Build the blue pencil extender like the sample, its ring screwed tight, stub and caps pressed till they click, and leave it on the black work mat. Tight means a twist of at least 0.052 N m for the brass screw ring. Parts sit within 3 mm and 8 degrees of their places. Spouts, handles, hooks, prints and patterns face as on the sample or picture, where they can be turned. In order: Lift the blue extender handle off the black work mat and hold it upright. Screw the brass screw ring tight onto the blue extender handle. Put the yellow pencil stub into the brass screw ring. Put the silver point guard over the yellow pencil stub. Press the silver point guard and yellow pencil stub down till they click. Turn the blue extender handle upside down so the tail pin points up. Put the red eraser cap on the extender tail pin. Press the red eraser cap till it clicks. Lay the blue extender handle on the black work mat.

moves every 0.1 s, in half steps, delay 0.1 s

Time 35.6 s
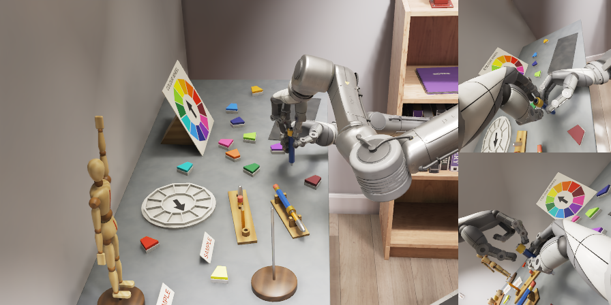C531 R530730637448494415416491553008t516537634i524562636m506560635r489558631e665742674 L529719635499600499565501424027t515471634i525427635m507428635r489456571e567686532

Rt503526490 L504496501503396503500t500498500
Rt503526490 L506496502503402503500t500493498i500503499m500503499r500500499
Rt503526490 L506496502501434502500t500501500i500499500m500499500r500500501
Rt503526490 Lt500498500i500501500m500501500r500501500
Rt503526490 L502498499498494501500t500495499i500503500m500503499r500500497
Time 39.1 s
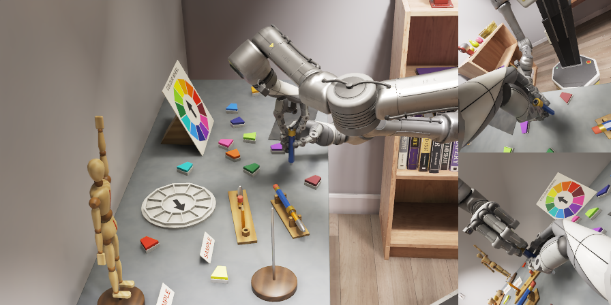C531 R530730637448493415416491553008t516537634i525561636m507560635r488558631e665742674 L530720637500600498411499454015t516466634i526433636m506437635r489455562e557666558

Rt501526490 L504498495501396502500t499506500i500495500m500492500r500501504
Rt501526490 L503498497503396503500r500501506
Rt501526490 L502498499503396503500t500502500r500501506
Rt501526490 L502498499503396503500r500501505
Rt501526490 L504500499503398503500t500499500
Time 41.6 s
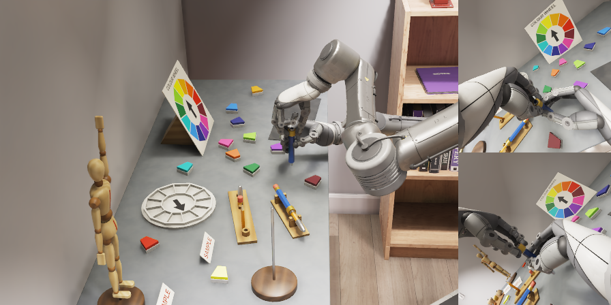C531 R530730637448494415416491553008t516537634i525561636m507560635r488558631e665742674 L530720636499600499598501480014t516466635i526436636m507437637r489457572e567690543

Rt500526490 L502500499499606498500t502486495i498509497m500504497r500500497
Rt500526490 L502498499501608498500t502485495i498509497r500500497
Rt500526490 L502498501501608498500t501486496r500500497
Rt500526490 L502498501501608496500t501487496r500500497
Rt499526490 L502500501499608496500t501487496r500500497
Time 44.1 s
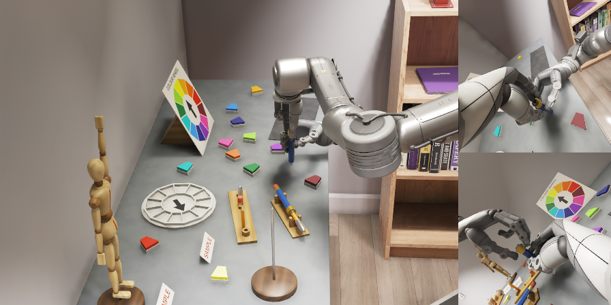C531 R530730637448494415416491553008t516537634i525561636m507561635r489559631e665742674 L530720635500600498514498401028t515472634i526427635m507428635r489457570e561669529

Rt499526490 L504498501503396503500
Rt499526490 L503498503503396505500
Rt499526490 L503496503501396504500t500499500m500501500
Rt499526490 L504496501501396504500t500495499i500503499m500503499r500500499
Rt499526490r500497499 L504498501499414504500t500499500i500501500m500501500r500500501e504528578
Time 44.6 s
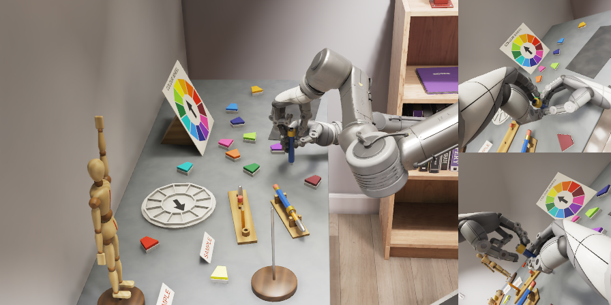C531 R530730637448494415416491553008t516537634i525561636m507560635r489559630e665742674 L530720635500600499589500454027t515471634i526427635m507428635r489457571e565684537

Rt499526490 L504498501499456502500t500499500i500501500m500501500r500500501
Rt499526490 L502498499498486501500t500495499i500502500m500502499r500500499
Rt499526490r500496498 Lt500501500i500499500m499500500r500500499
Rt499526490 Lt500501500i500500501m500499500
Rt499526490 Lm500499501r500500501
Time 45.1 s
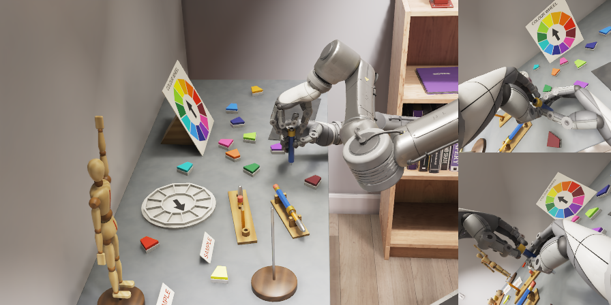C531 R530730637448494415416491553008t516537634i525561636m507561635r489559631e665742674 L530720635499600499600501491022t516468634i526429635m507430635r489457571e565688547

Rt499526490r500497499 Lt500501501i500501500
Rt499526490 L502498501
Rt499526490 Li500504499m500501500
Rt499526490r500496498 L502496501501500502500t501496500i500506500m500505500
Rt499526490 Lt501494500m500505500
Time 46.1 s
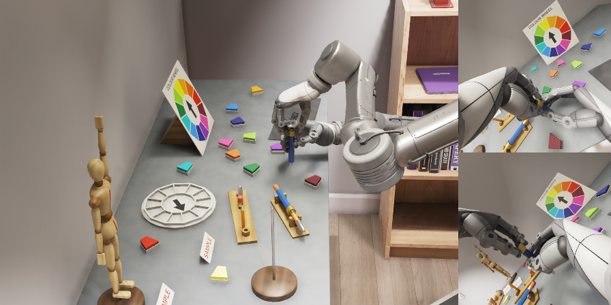C531 R530730637448493415416491553008t516537634i525561636m507561635r489559631e665742674 L530720636498600499596502472014t516465635i526435636m507437636r489457572e565685540

Rt499526490r500496498 L501498496499608498500t501487497i499507498m500503498r500500497
Rt499526490 L500498500499608498500t501487496i499507498m500505498e486432444
Rt499526490 L501498502501608498500t501488496r500500497
Rt499526490 L501498502501606498500t501488496r500500497
Rt499526490 L500498500499602498500t501488497r500500497
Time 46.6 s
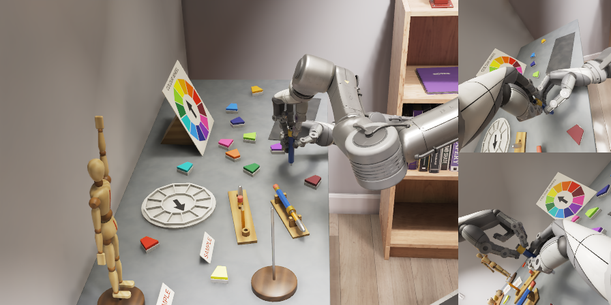C531 R530730637448494415416491553008t516537634i525561636m507561635r489559631e665742674 L530720636498600498538499408011t516463634i526436636m507436635r489457568e562672528

Rt499526490r500497499 L502498501499602498500t501488497r500500497e479466552
Rt499526490 L503498503499606498500t501488497r500499497
Rt499526490 L505498504499608498500t501488496r500499497
Rt499526490 L505498504497608497500t501488496r500499497
Rt498526490 L505496504497610497500t501488496
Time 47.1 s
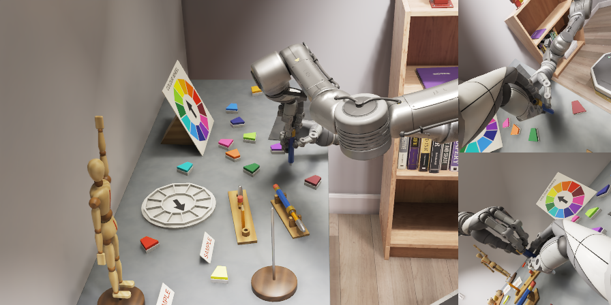C531 R530730637448494415416491553008t516537634i525561636m507561635r489559631e665742674 L530720636497600500439498421011t516463634i526436636m507436635r489456563e557663547

Rt498526490r500496498 L505496504497606497500t501490497i499506498m499504498r500499499
Rt498526490 L505498504496576499500t500496499i499502499m500502499
Rt498526490 L506498502496536499500t500501500i500499500m501500500r500500501
Rt498526490 L506498500498500499500m500499500r500501501
Rt498526490r500497499 L505498497500474500500i500499500m500499500e498500479
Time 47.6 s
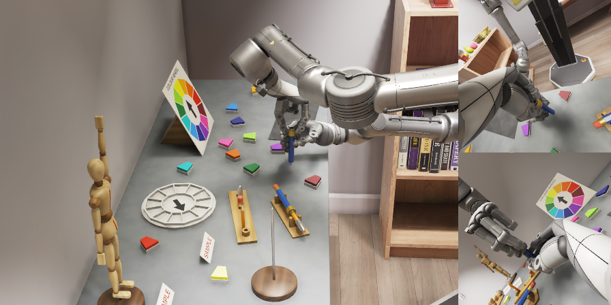C531 R530730637448493415416491553008t516537634i525561636m507561635r489559631e665742674 L530720637498600500404498474014t516465634i526435636m508436635r489455562e557661564

Rt498526490 L501498496500444500500t500500499i500499500m500498500
Rt498526490 L501498498502416501500t500501500i500497500m500497500
Rt498526490r500496498 L502498499504400501500t499505500i500493500m500494500r500500502e502512393
Rt498526490 L503498497504396501500t499507500i500493500m500494500r500501505
Rt498526490 L503498497504398501500i500496500r500501506
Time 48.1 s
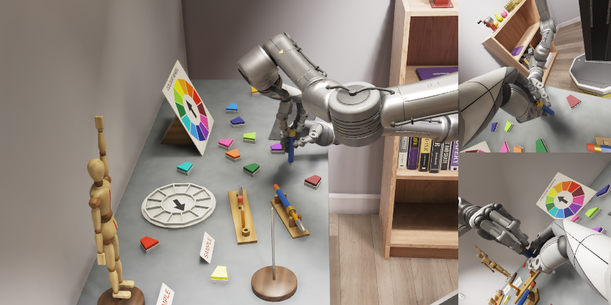C531 R530730637448494415416491553008t516537634i525561636m507561635r489559631e665742674 L530720636498600499441498419023t515469634i526430636m507431635r489456564e557662541

Rt498526490r500497499 L501500496504398501500t500501500r500501506
Rt498526490 L502500499504398501500
Rt498526490 L506498502505400504500r500500502
Rt498526490 L506498502505400504500t500499500
Rt498526490 L504498501505398504500
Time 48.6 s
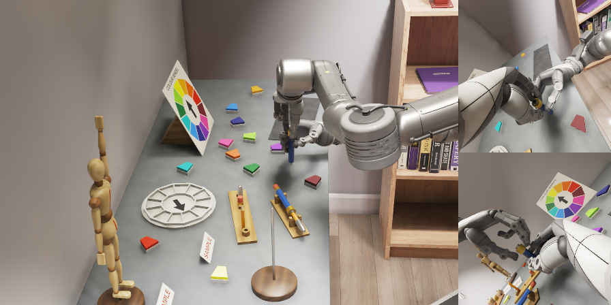C531 R530730637448494415416491553008t516537634i525561636m507561635r489559631e665742674 L530720636499600498529499404028t515471634i526427636m507428635r489457571e561668527

Rt498526490 L502498501503398503500
Rt498526490 L504498501503396503500t500499500i499502500
Rt498526490 L504498501503396503500t500497500m499501500
Rt498526490 L503496503501398504500t500499500m499500500
Rt498526490 L504496501499426504500m500501500
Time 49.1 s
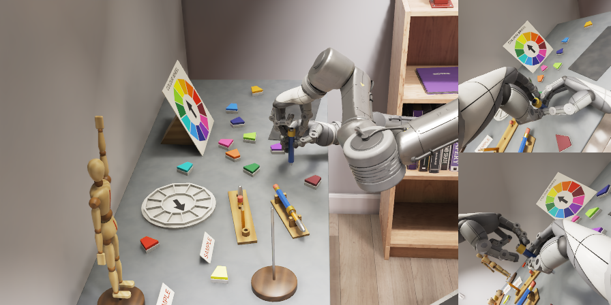C531 R530730637448494415416491553008t516537634i525561636m507561635r489559631e665742674 L530720635499600501595501467025t515469634i525429636m507428635r489457571e564683541

Rt498526490 L502496501498466501500
Rt498526490 L501498498498492501500
Rt498526490
Rt498526490 L502498499
Rt498526490m499496499
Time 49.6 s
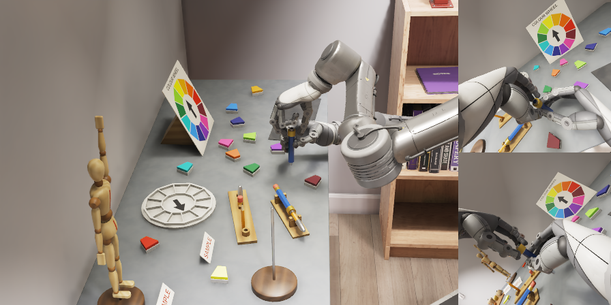C531 R530730637448494415416491553008t516537634i525561636m507561635r489559631e665742674 L530720635498600500600502491025t515470634i525429636m507429635r489457571e564685546

Rt498526490
Rt498526490
Rt498526490 Lt500498500i500503500m500502500
Rt498526490 Lt501495500i500506500m500505500
Rt498526490
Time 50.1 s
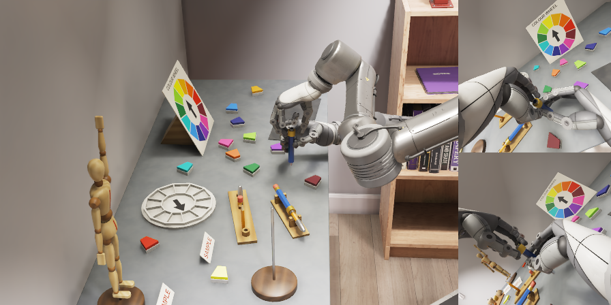C531 R530730637448494415416491553008t516537634i525561636m506561636r489559631e665742674 L530720635498600500600502491020t516468634i525432636m507431635r489457571e564685546

Rt498526490 Lt501495500i500506500m500505500
Rt498526490 Lt501496500i500501499m500505500
Rt498526490 Lt500501500i500500499m500505500
Rt498526490 Lt500499500i500503499m500501500
Rt498526490 Lt501494498i499506499m500501499
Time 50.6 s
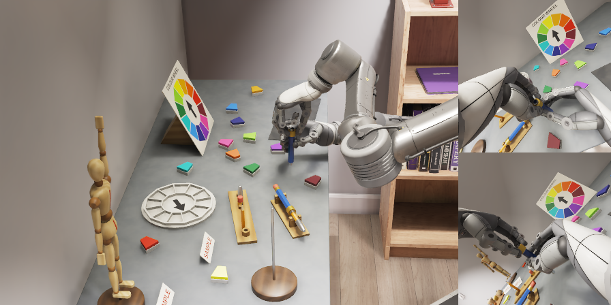C531 R530730637448494415416491553008t516537634i525561636m506561636r489560631e665742674 L530720636498600500600502491015t516466635i526433635m507437636r489457571e564685546

Rt498526490i498486495r500496498 Lt501490497i499507499m499502498r500500497
Rt498526490 Lt501491497m499503498
Rt498526490m500495498 Lt501492498i499507498r500500497
Rt498526490 Lt501492498r500500497
Rt498526490 L502498501500512500500t501491498m500503499r500500497
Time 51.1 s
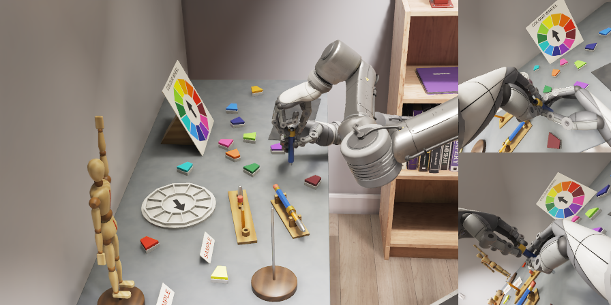C531 R530730637448494415416491553008t516537634i526561636m506561636r489559631e665742674 L530720635498600500600502491012t516464634i526435636m506437635r489457567e564685546

Rt498526490 L502500501498552499500t501491498r500500497e494476453
Rt498526490 L502500501498590499500t501491498r500499497
Rt498526490 L502498499498604499500t501490497i499507498m500503499r500499497
Rt497526490 L501498498499608498500t501488497m500504499
Rt497526490 L502500501499608498500t501488496r500499498
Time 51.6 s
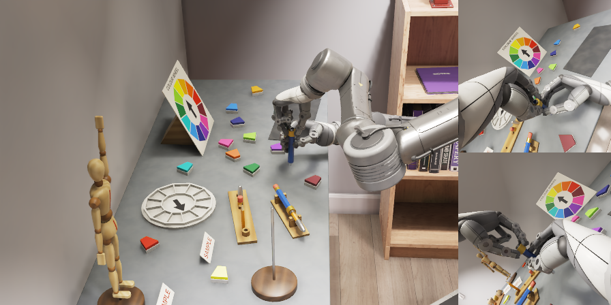C531 R530730637448494415416491553008t516537634i526561636m506561636r489560631e665742674 L530720636498600498567500426012t516464634i526435636m506437635r489456562e562675530

Rt497526490 L501498502501606498500t501488496m500504498
Rt497526490r500497499 L502500501499602498500t501488496r500499499
Rt497526490 L500498500499600498500t500489497i498508498r500498499
Rt497526490 L499498502499598498500t500489497m500503499
Rt497526490i497486494r500496498 L503498503499600498500t500489497
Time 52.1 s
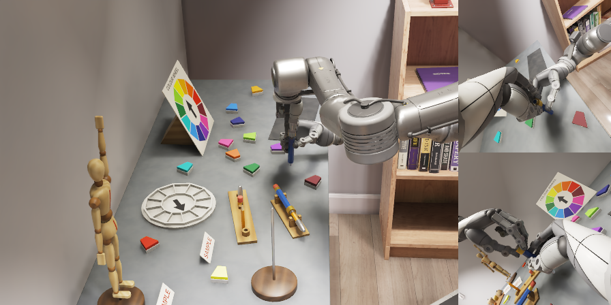C531 R530730637448494415416491553008t516537634i526561636m506561636r489560631e665742674 L530720636497600499480498402011t516464634i526436636m506437635r489453560e558660533

Rt497526490 L505498504499606498500t500488497
Rt497526490 L505498504497608497500t500488496
Rt497526490r500497499 L505498504497608497500t500488496
Rt497526490 L507498504496604499500t500491497i499506498m500503499
Rt497526490 L508498502496572499500t500497499i500502499m500501499
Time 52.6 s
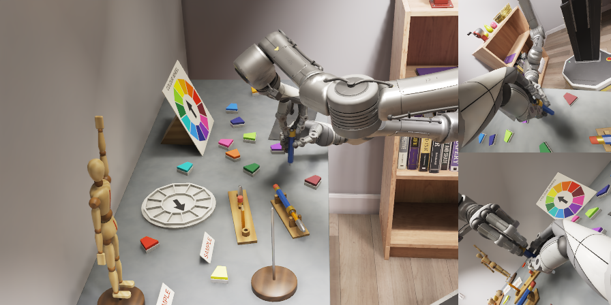C531 R530730637448494415416491553008t516537634i525561636m506561636r489560631e665742674 L530720636498600501412498453011t516464634i526435636m506437635r489453560e556660554

Rt497526490 L506498502496532499500t500500501i500499500m500499500
Rt497526490r500496498 L504498499498498499500t500500501e501494511
Rt497526490 L503498497500472500500t500500499i500499500m500499500e495498480
Rt497526490 L501500496502440501500t500500499i500499500m500498500
Rt497526490 L501500496502414501500t500502499i500497500m500497500
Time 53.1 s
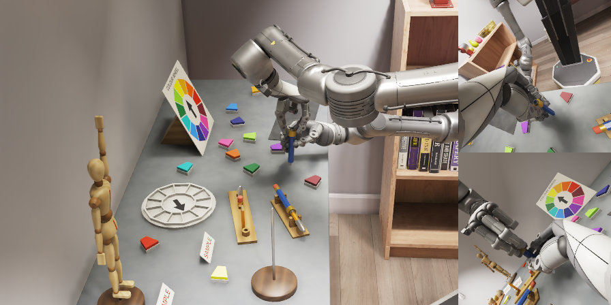C531 R530730637448493415416491553008t516537634i525561636m506561636r489560631e665742674 L530720637498600499412498453016t516467634i526434636m507436635r489453560e556659558

Rt497526490r500497499 L501498496504400501500t499505500i500493500m500494500r500501503e502506393
Rt497526490 L503498497504396501500t499507500m500494501r500501505
Rt497526490 L503498497504398501500t499504500i500496499m500495500r500501506
Rt497526490 L502498499504400501500t500501500r500501506
Rt497526490 L504500499506402502500t500498500m500499500r500501505e516522442
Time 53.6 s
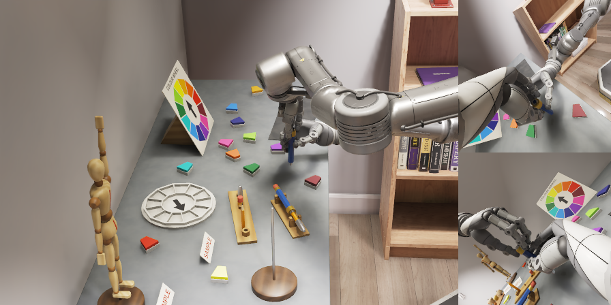C531 R530730637448494415416491553008t516537634i525561636m506561636r489560631e665742674 L530720636498600498485497401029t515473634i526427635m507428635r489455567e558658533

Rt497526490 L506498502505402504500i500501500r500502504e522560458
Rt497526490 L504498501505400504500
Rt497526490 L504498501505398504500
Rt497526490 L504498501503398503500r500500501
Rt497526490 L503496503503396503500m500501500
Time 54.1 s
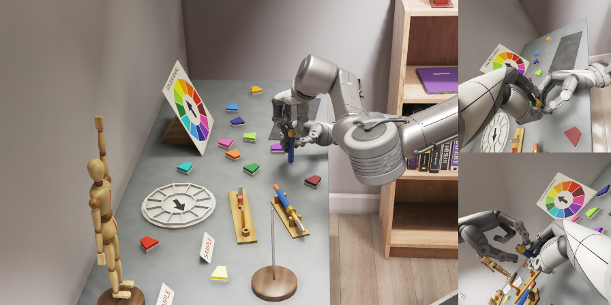C531 R530730637448494415416491553008t516537634i525561636m506561636r489560631e665742674 L530720635499600499569500428027t515471634i526428635m507428635r489457571e562675530

Rt497526490 L501496502503396503500t500497500i499501500
Rt497526490 L502496501501398504500t500499500i499500500
Rt497526490 L504498499499426504500t500498500i500501500m500501500e503526571
Rt497526490 L504498501498466501500t500501500
Rt497526490 Lt500501500
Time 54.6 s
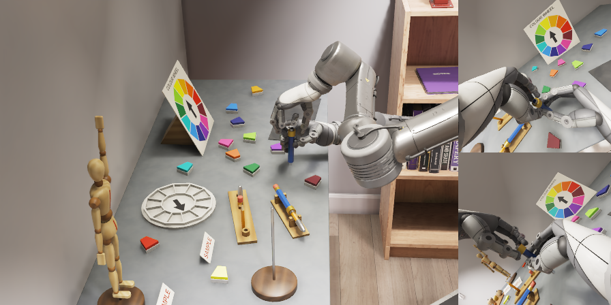C531 R530730637448493415416491553008t516537634i525561636m506561636r489560631e665742674 L531720636499600500600501491024t515469634i526429635m507429635r489456572e564684545

Rt497526490 Lt500501500
Rt497526490
Rt497526490 Lt500499500
Rt497526490
Rt497526490 L502498499499500502500t501496500i500504500m500504500
Rt496526490 L501498498t501495500i500505500m500505500
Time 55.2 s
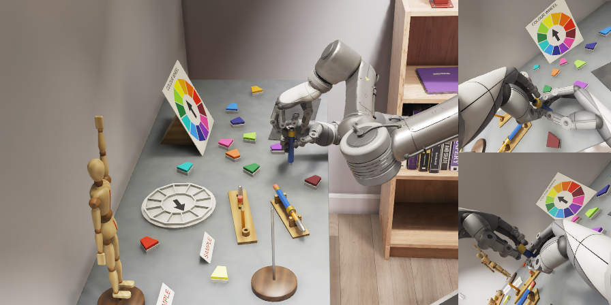C531 R530730637448494415416491553008t516537634i525561636m506561636r489560631e665742674 L531720636498600499600502491022t515468634i526430635m507430635r489456572e564684546

Rt496526490 L499498498499500502500i500505500m500505500
Rt496526490 L501498498499502502500t501496500i500505500m500505500
Rt496526489 L502498499498532499500t500501500i500503500m500505500
Rt496526489m500495497 L502500501498574499500i499500500m500505500
Rt496526490 L501500498498600499500t500495499i499503499m500501499e494454417
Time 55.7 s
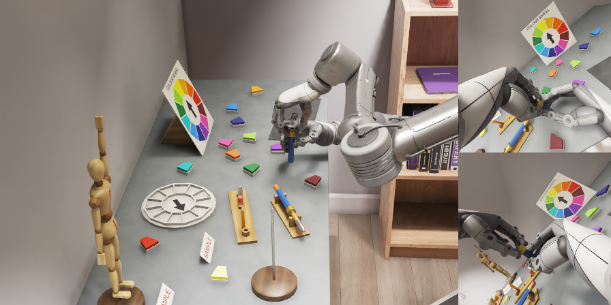C531 R530730637448494415416491553008t516537634i525561636m506561635r489560631e665742674 L530720636497600498594502467014t516467634i526435636m507438636r489456572e563682539

Rt496526490 L501500496497608497500t501490497i499505498m500501498r500500498
Rt496526490m500495498 L502498499497608497500t501487497i499507498m500504498r500500497
Rt496526490 L501498502499608498500t501489497m500505498r500500497
Rt496526490 L501498502499606498500t501490497r500500497
Rt496526490 L500498500499600498500t501490497r500500497
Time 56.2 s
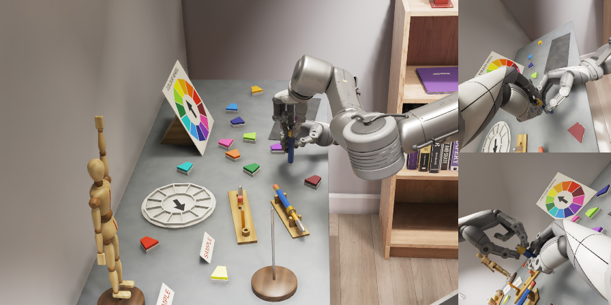C531 R530730637448494415416491553008t516537634i525561636m506561635r489560631e665742674 L530720636497600497533499406011t516464634i526435636m507438635r489456568e561668527

Rt496526490 L500498500499598498500t500490497r500500497
Rt496526490 L502498501497600497500t500490497r500500497
Rt496526490 L503498503497604495500t500490497r500499497
Rt496526490 L505498504497606495500t500490497i499508497r500499497
Rt496526490 L505498504497608497500t500490497m500504498r500499497
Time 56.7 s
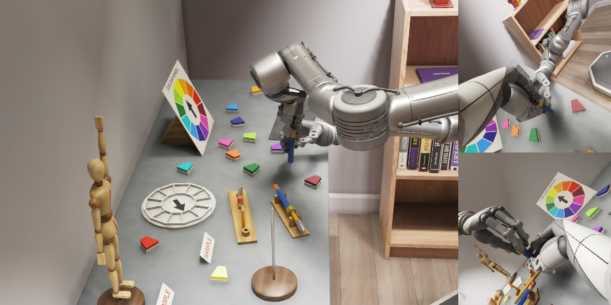C531 R530730637448494415416491553008t516537634i525561636m507561635r489560631e665742673 L529720636497600500437498423011t516464634i526435636m507438635r489455563e556659544

Rt496526490 L506496502494608498500t500490497r500499498
Rt496526490 L508496502494590498500t500494498i499504499m500502499
Rt496526490 L506496502496552499500t500499500i499500500m500501500r500500501
Rt496526490 L504498499498514499500t500501500i500499500m500499500r500501502
Rt496526490 L503498497498484499500i500499500
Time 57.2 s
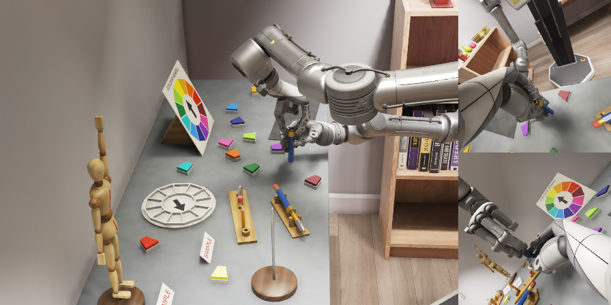C531 R530730637448494415416491553008t516537634i525561636m507561635r489560631e665742673 L530720636497600500404497473014t516466634i526434636m507437635r489455562e556659564

Rt496526490 L503498497500456500500i500499500m500499500e497500460
Rt496526490 L502498499501426502500t500501500i500499500m500499500
Rt496526490 L501498496503406503500t499504500i500496500m500495500
Rt496526490 L501500496506398502500t499507500i500494500m500490500r500501504e505502391
Rt496526490 L501498496506396502500t499505500m500492500r500501506
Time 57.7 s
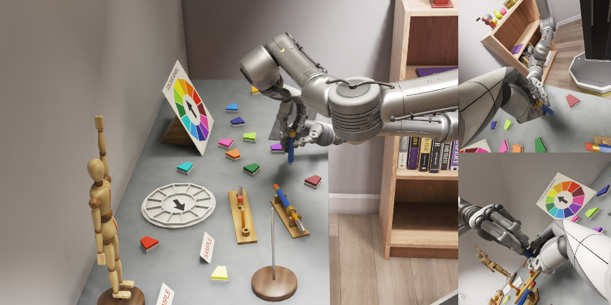C531 R530730637448494415416491553008t516537634i525561636m507561635r489560631e665742674 L530720636497600498442496419023t515470634i526430636m507431635r489456564e556659543

Rt496526490 L503498497506398502500t500501500m500496500r500501506
Rt496526490 L504498499506402502500r500500504
Rt496526490 L506498502508406502500e520546450
Rt496526490 L506496502507404504500
Rt496526490 L506498502505400504500r500500501
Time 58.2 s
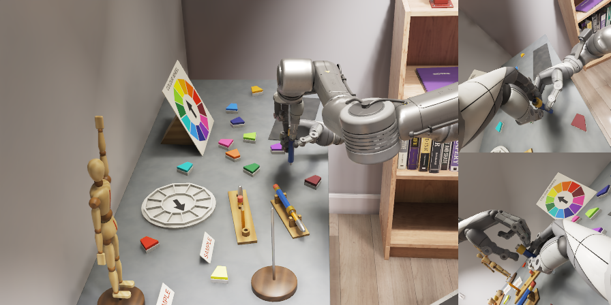C531 R530730637448494415416491553008t516537634i525561636m507561635r489560631e665742674 L530720635498600498528498404028t515471634i526427636m507427635r489457570e560664527

Rt496526490 L506498502505398504500
Rt496526490 L503498503505398504500
Rt496526490 L503498503505398504500t500498500i500502500m500501500
Rt496526490 L504496501503396505500t500497499
Rt496526490 L504496501501406504500t501492498i499504499m500503499r500500498
